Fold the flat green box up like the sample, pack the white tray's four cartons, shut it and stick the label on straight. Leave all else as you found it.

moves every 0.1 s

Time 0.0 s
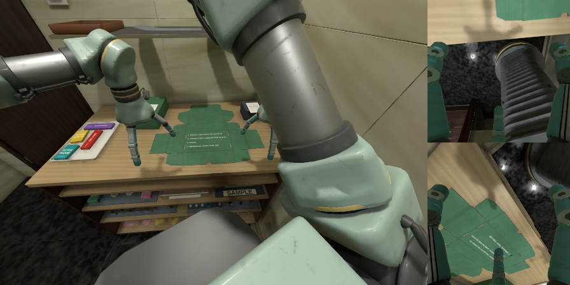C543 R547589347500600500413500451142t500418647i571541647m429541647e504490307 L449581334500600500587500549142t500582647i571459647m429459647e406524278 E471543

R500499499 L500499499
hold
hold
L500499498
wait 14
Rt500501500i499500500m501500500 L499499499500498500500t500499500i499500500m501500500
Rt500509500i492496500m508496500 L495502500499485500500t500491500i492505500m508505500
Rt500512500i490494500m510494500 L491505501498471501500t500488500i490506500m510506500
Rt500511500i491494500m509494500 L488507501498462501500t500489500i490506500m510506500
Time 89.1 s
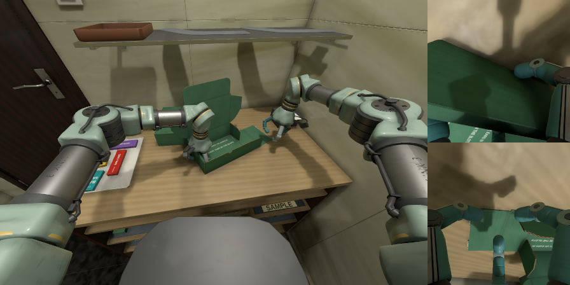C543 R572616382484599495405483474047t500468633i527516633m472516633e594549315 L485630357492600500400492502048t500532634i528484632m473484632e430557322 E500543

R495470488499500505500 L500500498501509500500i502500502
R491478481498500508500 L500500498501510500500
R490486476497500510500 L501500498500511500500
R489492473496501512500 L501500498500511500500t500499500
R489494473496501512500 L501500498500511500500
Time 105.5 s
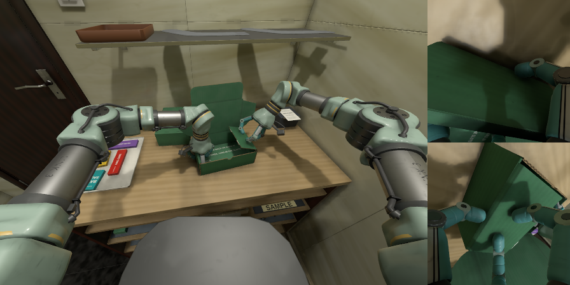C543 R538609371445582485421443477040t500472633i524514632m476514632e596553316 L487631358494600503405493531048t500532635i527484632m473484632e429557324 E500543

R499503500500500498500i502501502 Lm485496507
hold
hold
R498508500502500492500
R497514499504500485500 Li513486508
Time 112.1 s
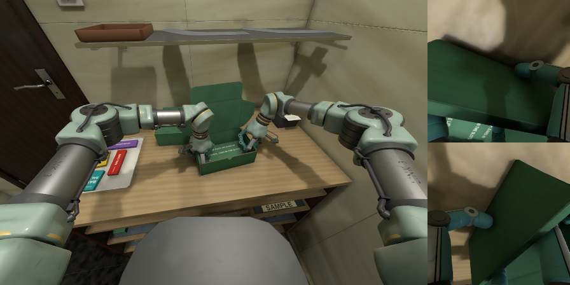C543 R539625372465593490411463473006t500482627i505505631m494505630e592555317 L487630358495600503405494530054t500533636i533478635m471483634e429556323 E500543

R495519496498499503500 Li499504501
R496522496t500511497i483488483m516489484 Lt500493499i499505501
R496524496497499503500 Lt500493498i498506500
R495523496498499503500t500510499 Li498507500
R495523496 Li497507499
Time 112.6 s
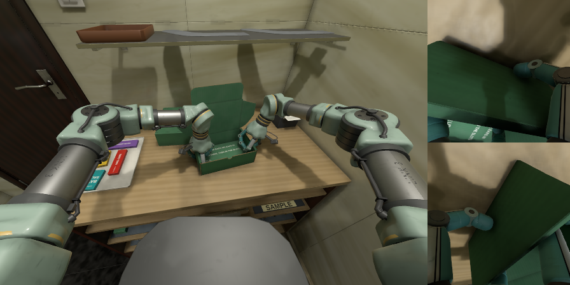C543 R539626373463592490412462473006t500483624i505505631m494505630e592557318 L487630359494600503405494530050t500531637i530481635m472484633e430557324 E500543

Li498507499
Li498507498
Li498506498
Li498506498
Li498506499
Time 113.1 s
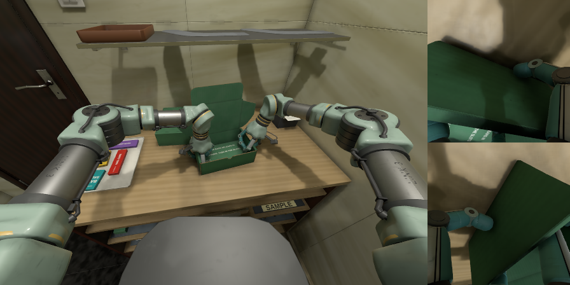C543 R539626373464593490411462473005t500483624i505505631m494505630e592556318 L486630359494600503405493529047t500531636i528484633m472484633e430557324 E500543

R496521496
R496515496 Lt500495499
R496510496498499502500
R496507496 Lt500496499
R496505496
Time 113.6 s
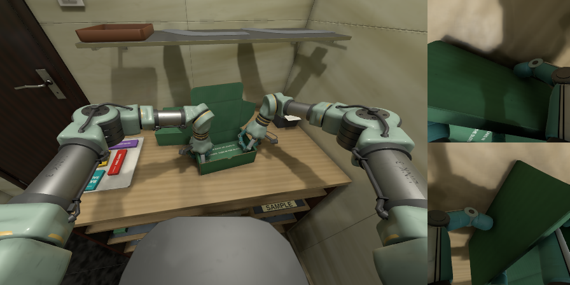C543 R538626372465593490411463473005t500483625i505505631m494505630e592556317 L486630358494600503405493529047t500531636i527485633m473484633e430557323 E500543

R496505496t500510500
R496505496 Lt500496499i499503500
Lt500497499m500501500
hold
Lt500497498
Rt500510500i484489484 Li500502499
R496504497t500503507i493494496m507495496
R495503497t500484518i517508511m484507511 Li500501500
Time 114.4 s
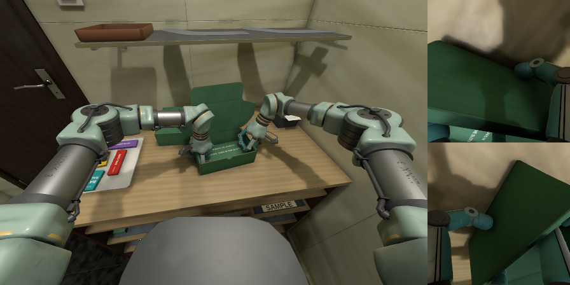C543 R538626372464593490411463473006t500481628i505505632m494505631e592555317 L486631357494600503405493529046t500532635i527486632m473485633e429557323 E500543

R495502497t500470521i536518515m469516514
R496499497t500469514i538520512m460522514 L500500500500500499500i501500501
R498490499t500478505i531517506m471517507 L500496498500493500500t500497499
R500488498t500480502i514508501m486508502 L500491498500486500500t500498499m500499500
R501482499t500484500i505503501 L500487498500482500500
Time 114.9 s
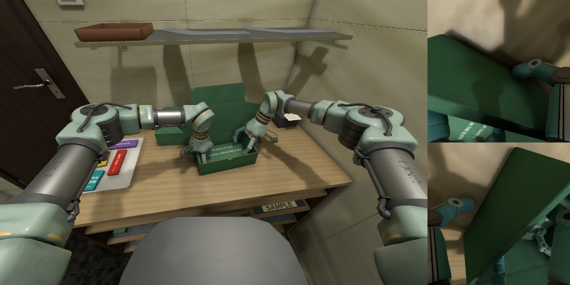C543 R537623371463592488412461473085t500450646i545526646m456525646e592554316 L487629357494600502402493519045t500530634i527486633m473484633e430556322 E500543

R502474499499500502500t500491498 L499485499500480500500t500501499i500499500
R503463500499500503500t500499500i499500500 L499485498500480500500t500502499
R507457500499500503500t500504501 L499485498500480500500t500502499
R519459504499500505500t500504502 L499485498499480500500
R534466509498500506500 L498483499499480499500
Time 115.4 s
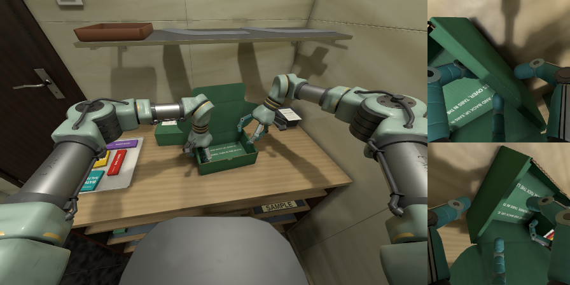C543 R542606372458590487414456474086t500448646i544526646m456525646e594547315 L486622356493600499401493486047t500532633i527485633m473484632e429554322 E500543

R545474513497500507500 L499474499500483499500
R545479513498500507500 L498464498500487498500
R530486508499500505500 L496454495501494498500
L490449491501500497500
R501498498 L478457481501508497500
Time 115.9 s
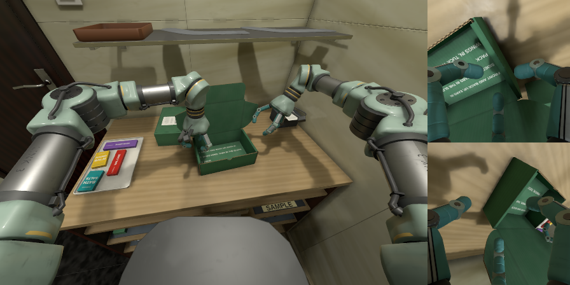C543 R556599377450585485418448475086t500449646i544526646m456525646e593545315 L484604355497600500404497473047t500532633i527485633m473484632e425544320 E500543

L466469471500514496500
L459479465500517496500
L459484465501517496500
L473490475501512498500
L488495488
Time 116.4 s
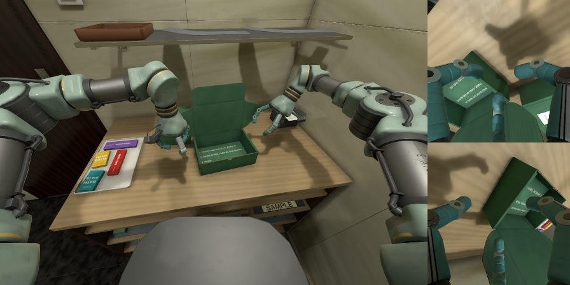C543 R557599377451586485418449475086t500449646i544526646m456525646e594546315 L469596341503600502400503496047t500532633i527485633m473484632e404539311 E500543

hold
hold
hold
hold
hold
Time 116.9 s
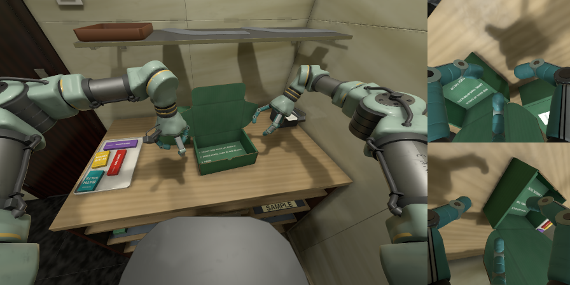C543 R557600377451586485418448475086t500449646i544526646m456525646e593546315 L469596341502600501400502496047t500532633i527485633m473484632e403539311 E500543

R499498497
R498497495
R498496495
hold
hold
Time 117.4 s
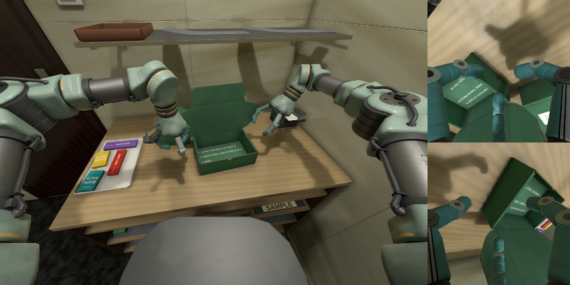C543 R556599376451586485418449475086t500449646i544526646m456525646e595545315 L469596341502600501400502496047t500532633i527485633m473484632e403539311 E500543

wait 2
Lt500505504i505497505m495498505
Lt500516511i517490513m483491513
Lt500534515i533481515m467482515
Lt500543510i538478509m462478509
Lt500530503
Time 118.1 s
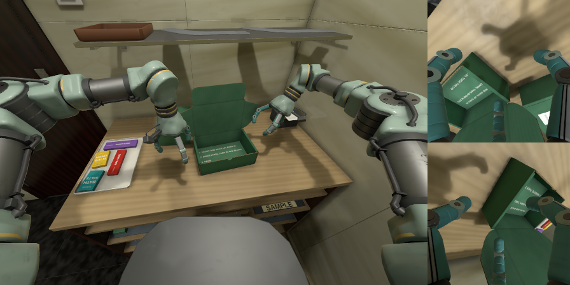C543 R556599376451586485418449475086t500449646i544526646m456525646e595545315 L469596341502600501400502496125t500570649i562465649m438464648e403539311 E500543

Lt500520498i515491498m485491498
Lt500508498
hold
hold
L488500504500506500500t500496500i497501500m503502500
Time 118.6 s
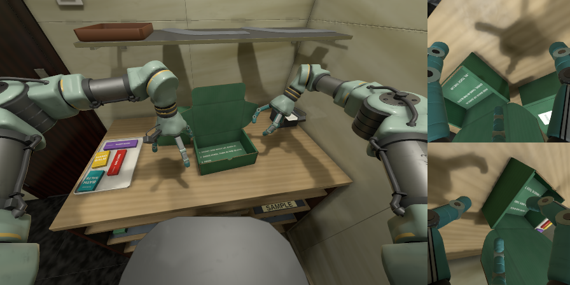C543 R556599376451586485418449475086t500449646i544526646m456525646e595545315 L469596341502600501400502497142t500582646i571459647m429459646e403539311 E500543

L476502509500512500500t500486500i490506500m510506500
L463503516500519500500t500487500i490506500m511506500
L455505519500524501500t500490500i491505500m510506500
L445506524500528501500t500494500i491505500m510506500
L439507526500532501500t500495500i491505500m510506500
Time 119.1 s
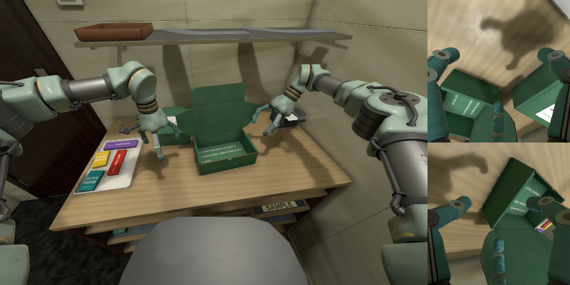C543 R556599376451586485418449475086t500449646i544526646m456525646e595545315 L449598351502600500405502532114t500566647i557467647m444468647e395538305 E500543

L435506528500534501500t500495500i491505500m510506500
L434505529501535501500t500495500i491505500m510506500
R500499497 L433504529501536501500t500493500i491505500m510506500
L433502529501536501500t500492500i491506500m504502500
L433500529501536501500t500491500i497502500m504502500
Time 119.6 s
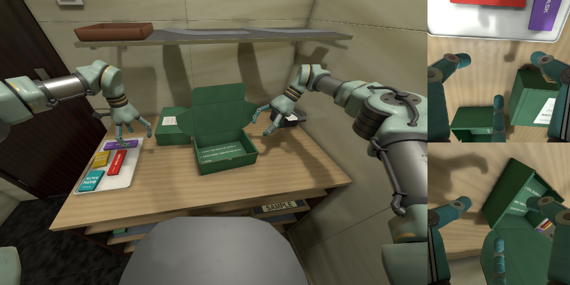C543 R556599376451586485418449475086t500449646i544526646m456525646e595545314 L417601365501600499437501578088t500556647i544475647m457475647e388538300 E500543

L435499529501535501500t500492500i496502500m503502500
L438500527501534501500t500492500i497502500
L444504524501531501500t500498500i490505499m509505499
L458515518501524501500t500498500i498501500m501500500
L473526512501516501500t500493499i492505499m508505499
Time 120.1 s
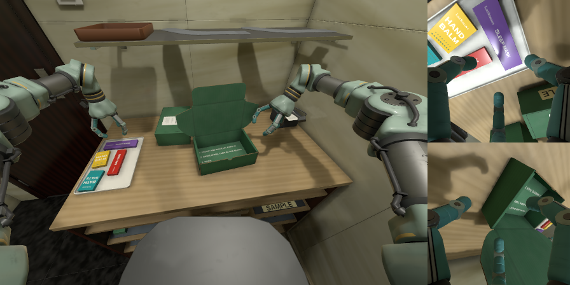C543 R556599376451586485418449475086t500449646i544526646m456525646e595545314 L391605377501600500480501598074t500549647i538478647m462478646e393541305 E500543

L487532506500508501500t500498500i503498500m497498500
L496529501t500499500
L501518499
L502507498501500500500
hold
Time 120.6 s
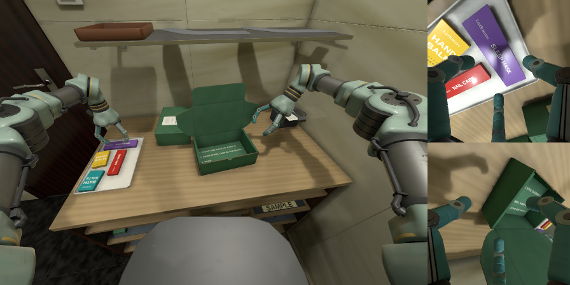C543 R556599376451586485418449475086t500449646i544526646m456525646e595545314 L389614378500600500485500599076t500546647i540477647m460477646e396548307 E500543

hold
hold
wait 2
R500499498 L502498497
hold
L502498497
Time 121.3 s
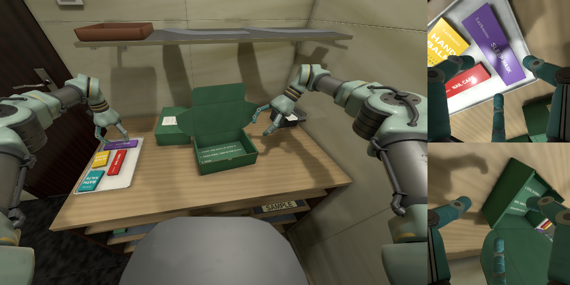C543 R556599376451586485418449475086t500449646i544526646m456525646e595545314 L389614378500600500485500599076t500546647i540477647m460477646e395548307 E500543

hold
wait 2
L500510497
L500521497
L500526497500501500500
L500522498
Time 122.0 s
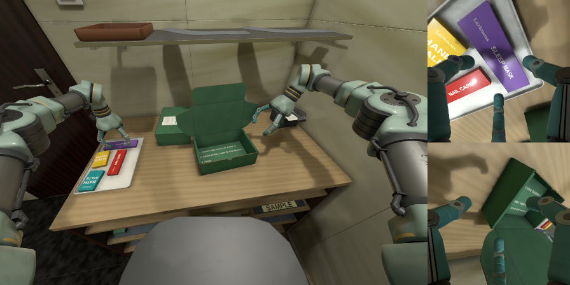C543 R556599376451586485418449475086t500449646i544526646m456525646e595545314 L389620377500600500485500599076t500546647i540477647m460477646e395552307 E500543

L500517498
L501512498
L501506497
hold
hold
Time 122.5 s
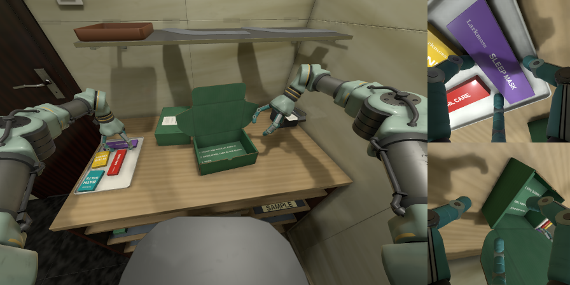C543 R556599376451586485418449475086t500449646i544526646m456525646e595545314 L389627377500600500486500599076t500546647i540477647m460477646e395555307 E500543

hold
Lt500496500i497502500m504502500
Lt500495500i496503500m504503500
Lt500495500
Lt500495500i496503500m504503500
Lt500495500i496502500m504502500
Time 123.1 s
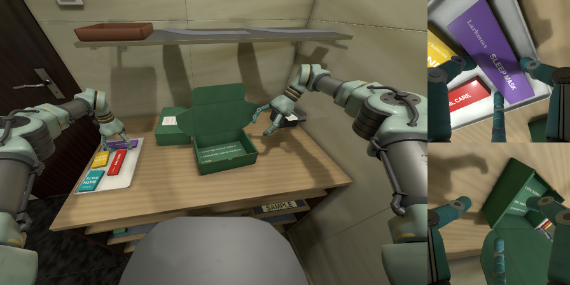C543 R556599376451586485418449475086t500449646i544526646m456525646e595545314 L389627377500600500485500599066t500541647i536479647m465480646e395555307 E500543

Lt500499500i496502500m504502500
Lt500501500i496503500m499500500
Li496503500
Li496503500
Li496503500
Li496503500
Lt500496499i497502499m504502499
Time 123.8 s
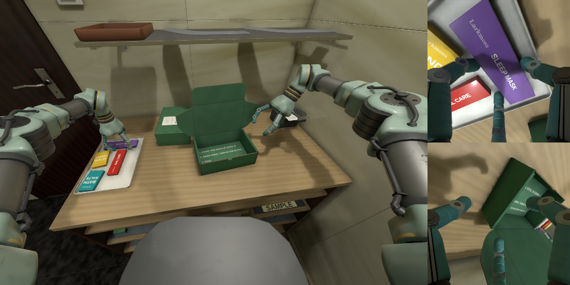C543 R556599376451586485418449475086t500449646i544526646m456525646e595545314 L389627377500600500486500599065t500543647i532481647m464479646e395555307 E500543

Lt500492498i493504498m508505498
Lt500491498i493505497m509505498
Li493506498
Lt500491499m504504500
L501498498
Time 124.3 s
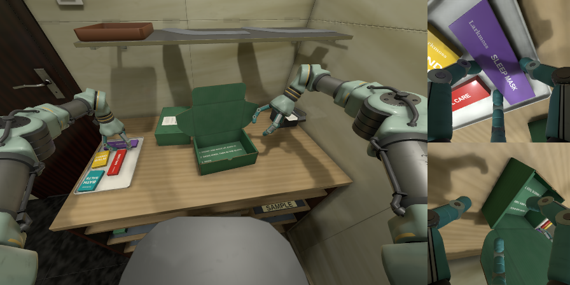C543 R556599376451586485418449475086t500449646i544526646m456525646e595545314 L389627377500600500486500599057t500541646i529481646m470481645e395555307 E500543

L501495498t500492499i496507499
L501491498
L501483498500499501500m502505499
L500476498
L501466498
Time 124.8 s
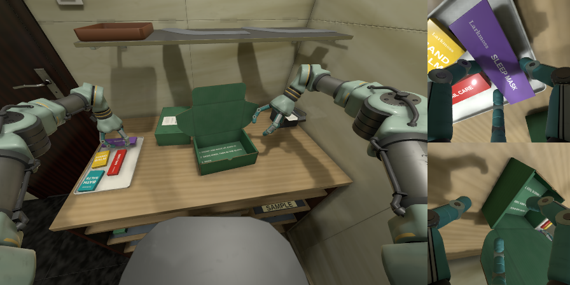C543 R556599376451586485418449475086t500449646i544526646m456525646e595545314 L389622377500600500485500599057t500541647i529482646m470481646e394552307 E500543

L501462498i497508498
L501471498
L501486498
L501496498m501505499
hold
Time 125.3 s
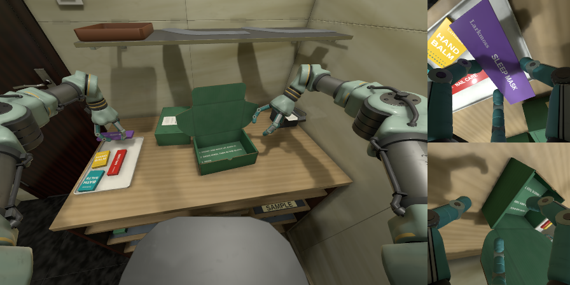C543 R556599376451586485418449475086t500449646i544526646m456525646e595545314 L389612377500600500485500599057t500541647i529482646m470482646e394546306 E500543

hold
L503482497i498507499m500505499
L508467495
L525465489
L542477482500499500500
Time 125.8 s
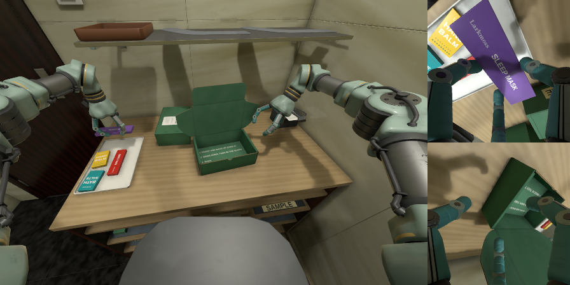C543 R556599376451586485418449475086t500449646i544526646m456525646e595545314 L394602375500600500485500599058t500541647i529482646m469482646e393541305 E500543

L558488477
L565495475500498500500
L569498474
L570499473500498499500
L571498473
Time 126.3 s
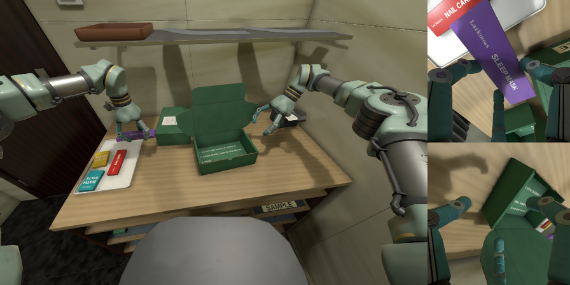C543 R556599376451586485418449475086t500449646i544526646m456525646e595545314 L425601364499600501482499598058t500541647i529483646m469482646e390537301 E500543

L570498473499498499500
L570499473499498500500
L570499473
L569499473500498499500
L569499475500498499500
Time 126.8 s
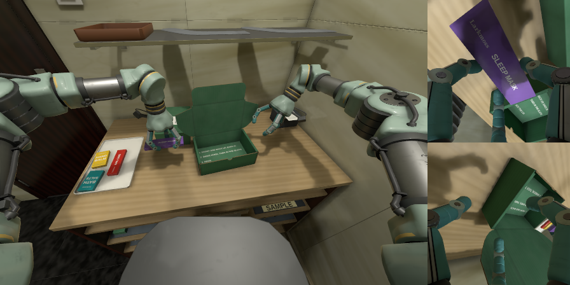C543 R556599376451586485418449475086t500449646i544526646m456525646e595545314 L458601352499600500479500598058t500541647i529483646m469482646e400536308 E500543

L570499482500498499500
L572499491500498500500
L572499503
L572498513500498499500
L570498519500498499500
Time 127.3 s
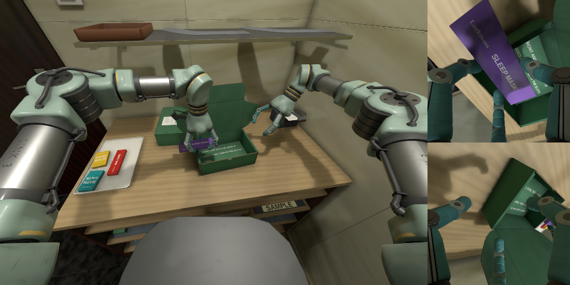C543 R556599376451586485418449475086t500449646i544526646m456525646e595545314 L492601352500600500476500597058t500541647i529483646m469482646e426536319 E500543

L569500521
L562510518500499500500
L551523515
L532536510501499499500
L514544505
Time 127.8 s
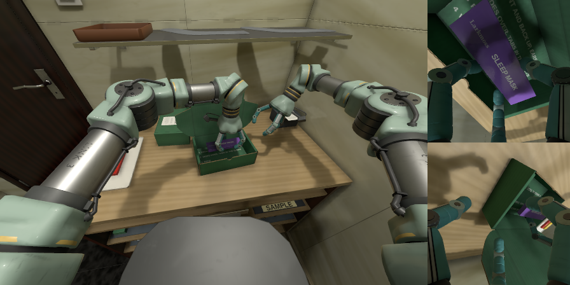C543 R556599376451586485418448475086t500449646i544526646m456525646e594545314 L516611359499600499474501597058t500541647i529483646m469482646e455543323 E500543

L502543501
L498537499
L498528498i497507499m499505500
L499521498
L499512498i494504498m505503499
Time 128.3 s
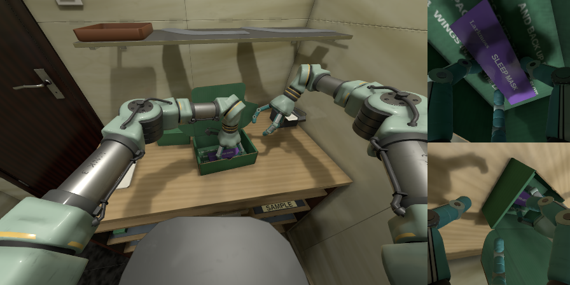C543 R556599376451586485418449475086t500449646i544526646m456525646e595545314 L517625359500600500474500597058t500542647i529483646m469482646e457554323 E500543

hold
L499499499
hold
L499498499i497506498
hold
hold
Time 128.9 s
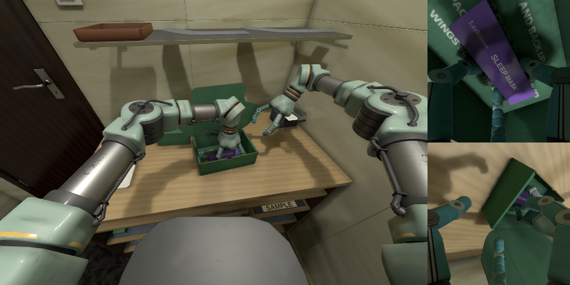C543 R556599376451586485418448475086t500449646i544526646m456525646e594545314 L517627360500600500474500597056t500541647i527482645m471481646e457555323 E500543

L498498499
L497498499i497507499m502505499
L497498499i496505499m503504499
hold
hold
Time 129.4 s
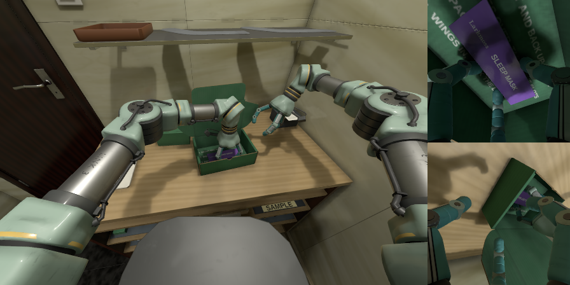C543 R556599376451586485418448475086t500449646i544526646m456525646e594545314 L516627360500600500474500597056t500541647i528482646m471481646e456555323 E500543

hold
L499499499t500496499i498503499m502502499
Lt500501500i500501500m501500500
Lt500502500i501499500m499499500
Lt500503500i503499500m497499500
Lt500503500i504498500m496498500
Lt500507500i510495501m491496501
Lt500504500i510496501m491496501
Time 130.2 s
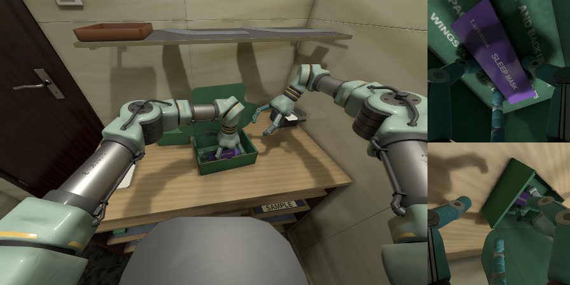C543 R556599376451586485418448475086t500449646i544526646m456525646e594545314 L516627360500600500474500597065t500546647i532479646m467479646e456555323 E500543

Lt500501500
Lm496499500
Li502500500m498500500
L499492499
L499480499i501500500
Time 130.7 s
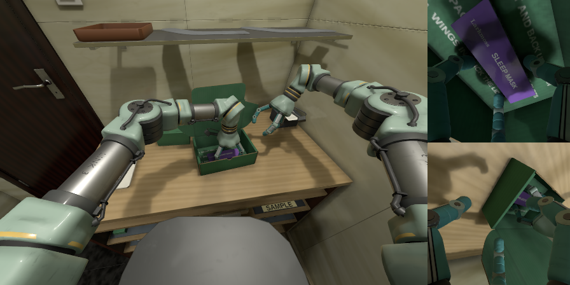C543 R556599376451586485418448475086t500449646i544526646m456525646e594545314 L516625360500600500474500597077t500547647i540477647m460477647e456555323 E500543

L499465499
L499454498
L491448495500497500500
L476448491500492500500
L457459486500485500500
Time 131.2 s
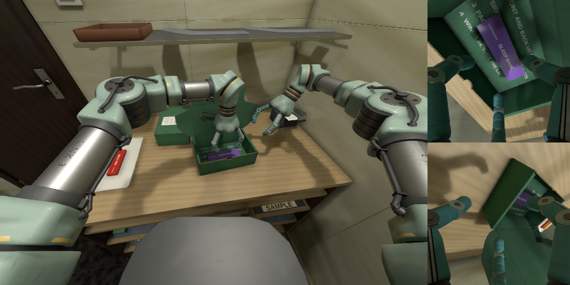C543 R556599376451586485418448475086t500449646i544526646m456525646e594545314 L511604358500600500468500595077t500547647i540477647m460477647e451541323 E500543

L441476482500479500500
L432491479500476500500
L429498477499475500500
L429499479499475500500
L428499483499474500500
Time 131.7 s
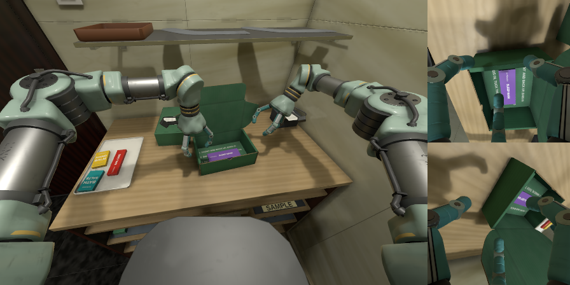C543 R556599376451586485418448475086t500449646i544526646m456525646e595545314 L480600349500600500434500575077t500547647i540477647m460477647e420537318 E500543

L427499489500474500500
L426499496499474500500
L426499502499475501500
L427499505499475501500
L427499506500475501500
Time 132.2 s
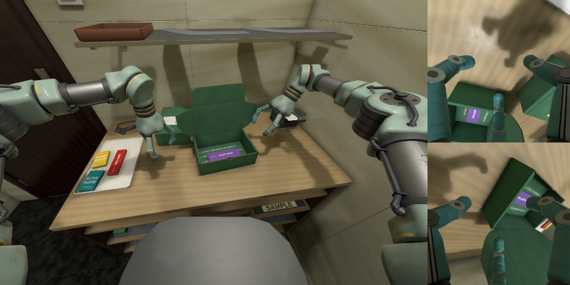C543 R556599376451586485418449475086t500449646i544526646m456525646e595545314 L445601349500600500409500542077t500547647i540477647m460477647e393539304 E500543

L427499506500474500500
L427499506500474500500
L427499506500475501500
L429499505500476501500
L434501505500477501500
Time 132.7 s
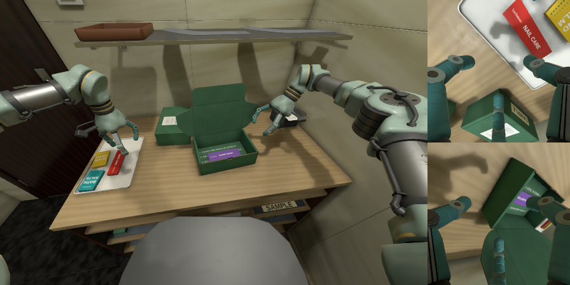C543 R556599376451586485418449475086t500449646i544526646m456525646e595545315 L411601352500600500400500501077t500547647i540477647m460477647e378541291 E500543

L445509504500481501500
L461521503500486501500
L478529501501492500500
L491531500
L498524499
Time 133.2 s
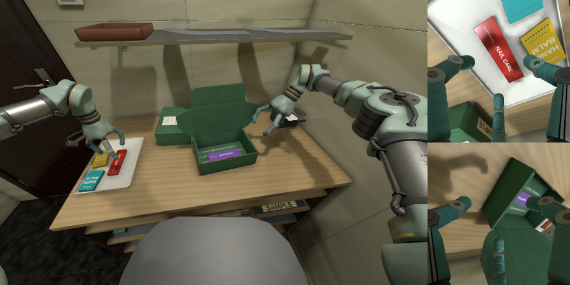C543 R556599376451586485418449475086t500449646i544526646m456525646e595545315 L396612353500600500401500484077t500547647i540477647m460477647e374548286 E500543

L501512499500500501500
hold
hold
L501498499
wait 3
L503499499
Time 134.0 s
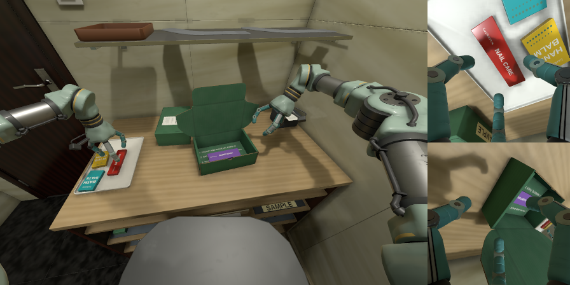C543 R556599376451586485418449475086t500449646i544526646m456525646e595545315 L397614353500600500401500484077t500547647i540477647m460477647e374549286 E500543

hold
hold
L501498499
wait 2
L500510499t500498500i498502500m502502500
L500521499t500491498i489507498m511507498
